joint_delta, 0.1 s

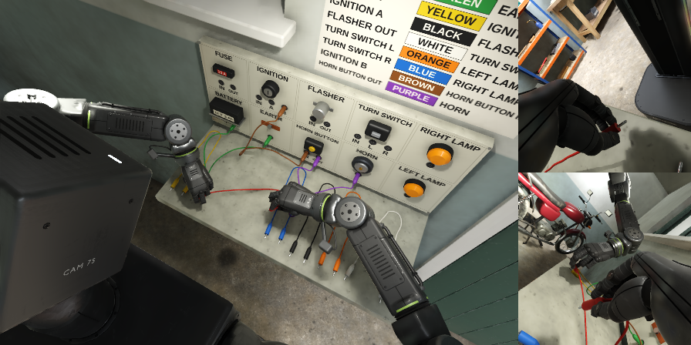R joints 40 49 -60 107 114 -45 -73, 424 -47 134, 8 49 -87, -10 87 49, 3, tips 11 30 106, 21 46 106, 5 46 106, -8 35 47, -18 35 43. L joints 70 54 -99 102 112 -61 -89, 382 172 57, 0 0 -100, 56 83 0, 7, tips 13 -29 105, 19 -48 105, 6 -49 105, -9 -34 52, -18 -34 47. Torso joints 766. Base. Camera 79 -193 868, 47 27 -84, 48 -88 -1

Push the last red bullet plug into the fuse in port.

R509494497500494500513497t502514496i498493497m499493497r500500500l500500500 L538554501572498552570493t501487496i499508497m499506497r500500499l500500499 T499 B500500500
